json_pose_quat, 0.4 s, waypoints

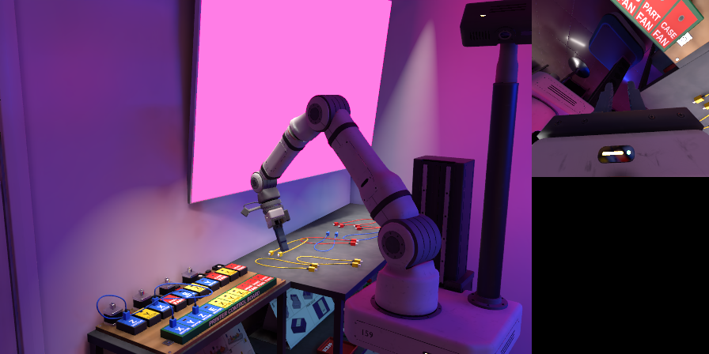R -63 -461 161, 6 43 -90, -64 -68 -36, 25. Base. Camera 1124 431 654, -76 -62 -18, -63 78 0
{"arm": {"position": [-0.063, -0.461, 0.161], "rotation": [0.216, -0.914, 0.340, 0.046], "gripper": 0.025}, "base": [0.000, 0.000, 0.000]}

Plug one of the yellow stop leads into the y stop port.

{"arm": {"position": [-0.208, -0.438, 0.160], "rotation": [0.242, -0.812, 0.485, 0.217]}}
